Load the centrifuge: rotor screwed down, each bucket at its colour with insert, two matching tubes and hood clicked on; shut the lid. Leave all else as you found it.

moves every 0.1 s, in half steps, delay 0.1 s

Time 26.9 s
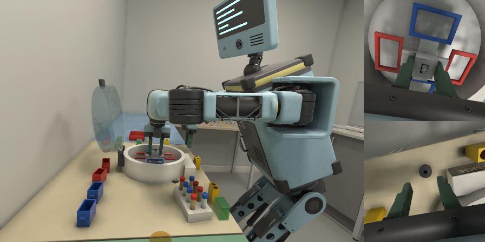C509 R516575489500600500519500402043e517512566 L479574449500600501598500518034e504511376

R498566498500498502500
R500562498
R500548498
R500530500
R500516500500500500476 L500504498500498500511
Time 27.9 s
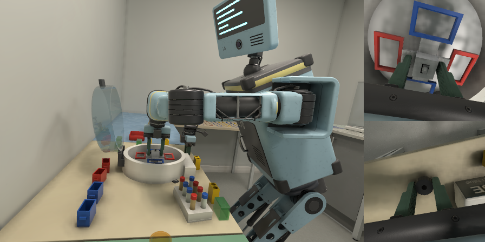C509 R516589489499600500519500402028e517521565 L479574449500600501598500518045e504511376

R500494500 L500464500
R500480500 L500444500e500466494
R500462498 L500434494e501460488
R496428496 L501448470506502500500e508474462
R489402488500496500500 L503476442510504502500e520494423
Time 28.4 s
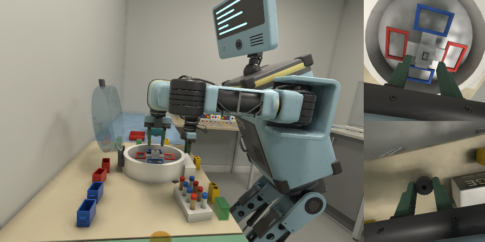C509 R516580489499600500520500402028e517516565 L479561447500600502598500517045e505504372

R468402465502488498500 L504494410516504503500e537506390
R449418440502478498500 L505500388520504503500e554514371
R428446421500472500500 L506500378522506501500e572516367
R418474412500468500500 L508502377522506501500e584518374
R412488406500464500500 L507498382522506503500e589514392
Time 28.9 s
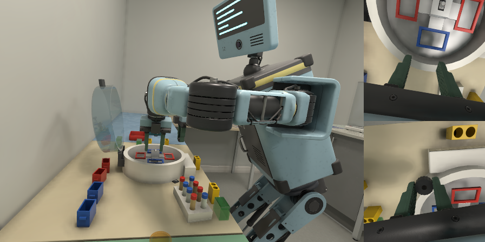C509 R503562475500600501536501407028e509506554 L480560421498598519599500513045e516506346

R412494406500464500500 L505502388520506501500e588514410
R414494412498466502500 L486502413518506501500e563512443
R424496421498470502500 L463512444518504501500e529512477
R443498443498478502500 L427522479518504501500
R462500464500486502500 L400528503518506501500
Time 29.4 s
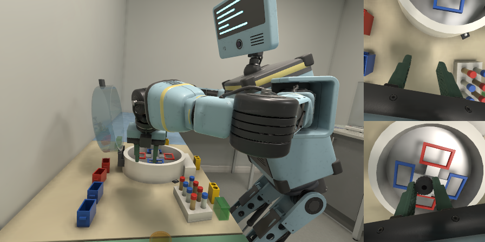C509 R482560451500600500563500422028e502504528 L475561398497593537600500509045e534510326

R481500485 L389532515518506501500
L389530515518506501500
L399526515518504501500e443524573
L412524512516504503500e445518575
L422520510512502503500
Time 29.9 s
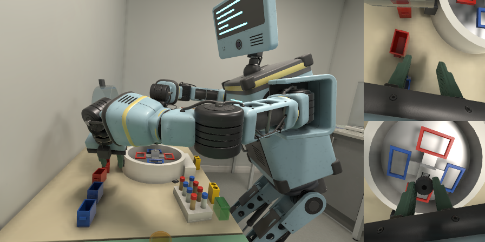C509 R478560448500600501566501425028e501504522 L447569401499585552600499503045e520517342

R500500500 L440516509510502502500
R500502500 L460512508506502500500
L480504507
hold
L500500500
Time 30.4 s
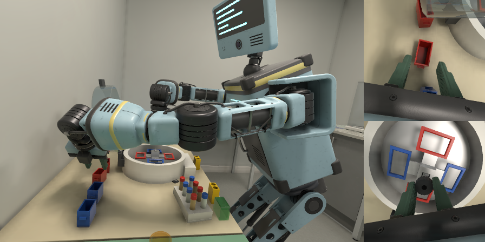C509 R478560448500600501566501425028e501504522 L435572403500582558600500501045e511520358

hold
R500502500
R498510498
R498520496
R500522496
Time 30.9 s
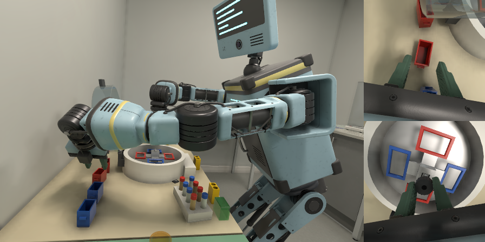C509 R478562448500600501566501425028e501506521 L435572402499582557600500502045e511520358

R500520498
R500514500
R500512500
R500512500
R500514500
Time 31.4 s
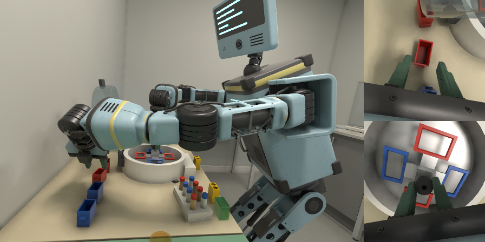C509 R478566448500600501566501425028e501508521 L435572402499582557600500502045e511520358

hold
L498502500502500500500
R498504500
hold
R498504500498506500500
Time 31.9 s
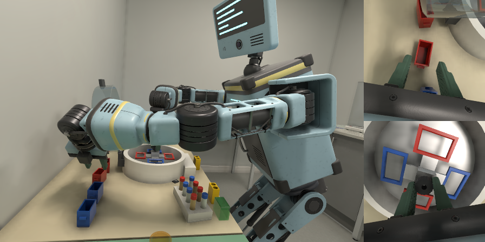C509 R478567448500600501566501425028e501508521 L435572402499581558600500502045e511520358

R498504500498530500500
R498504500500558500500
R498504500500588500500
R498504500500610502500
R498504500500618502500
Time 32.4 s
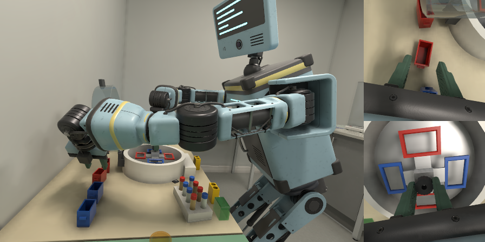C509 R478567448500600500510500401028e501509521 L435572403499581558600500502045e511520358

R498504500500620502500e500498500
R498504500500620500500
R498504498500620502500
R498504498500620502500
R498504498500620502500
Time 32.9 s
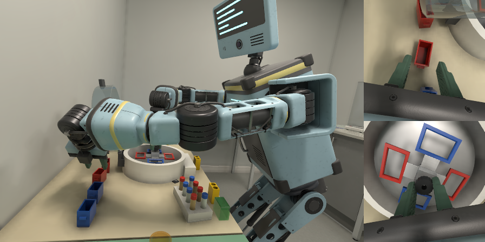C509 R478567448500600501423500437028e501509521 L435572403499581558600500502045e511520358

R498504498500622502500
R496504498500622502500
R496504498500620502500
R496504498500620502500
R496504498500620502500
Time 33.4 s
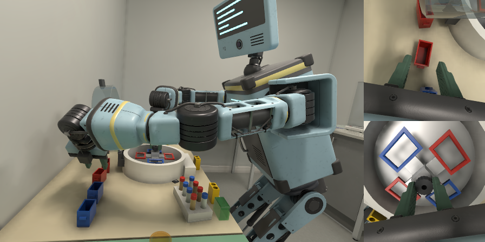C509 R479567448501600500414500551028e501511522 L435572403499581558600500502045e511520358

R496502498500620502500e500502500
R494502498500622502500
R494502498502622502500
R494502498502620502500
R494502498502620502500
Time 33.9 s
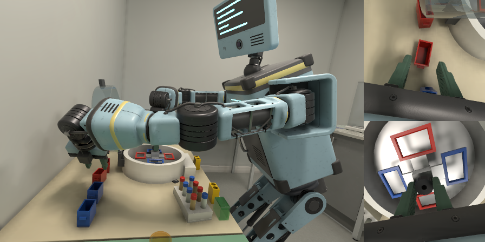C509 R479567448501600500496500600028e501512522 L435572403499581558600500502045e511520358

R494502498502622502500
R494500500502622502500
R494500500502620502500
R494500500502614502500e500500498
R494500500500596500500
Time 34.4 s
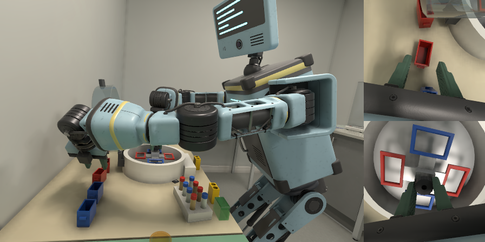C509 R479567448500600500592500540028e502514521 L435572402499581558600500502045e511520358

R496500500500572500500
R496500500500540502500
hold
hold
R496500500500502500513
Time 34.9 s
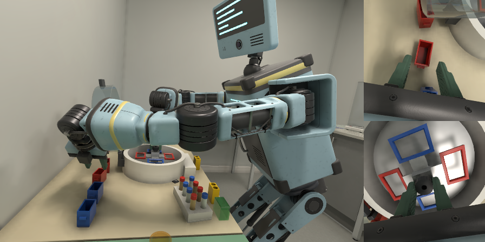C509 R479567448500600500600500508028e502515521 L435572402499581558600500502045e511520358

hold
hold
hold
hold
R500498500500474500500
R502500502500432500500
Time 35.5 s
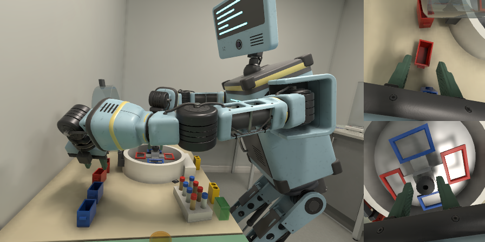C509 R478567448500600500600500507041e502515521 L435572402499581558600500502045e511520358

R502500502500402500500
R502500502500388500500
R500500500500382500500
R500500500500380500500
R500500500500380500500
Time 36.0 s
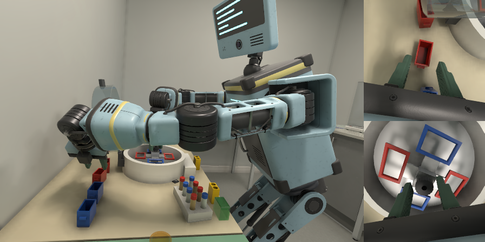C509 R478567448500600500550500587041e502513522 L435572402499581558600500502045e511520358

R500500500500380500500
R500500500500382500500
R500500500500382500500
R500500500500380500500
R500500500500380500500
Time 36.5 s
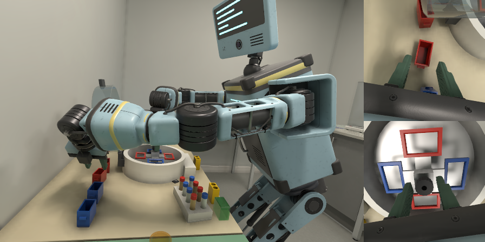C509 R478567448500600500444499583041e501511522 L435572402499581558600500502045e511520358

R500500500500380500500
R498500500500380498500
R498498500500382498500
R500500500500382500500e500490502
R500500500500380500500
